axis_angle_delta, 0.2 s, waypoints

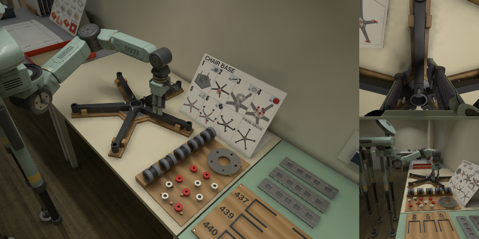R 655 -259 86, 0 0 -100, -95 -31 0, 37. Base. Camera 40 -957 828, 55 51 -66, 72 -70 6

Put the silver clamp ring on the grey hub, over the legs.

position: 0.0 0.0 0.2; rotation: 0.58 0.81 -0.14 0.4
base: 0.0 -0.1 0.0
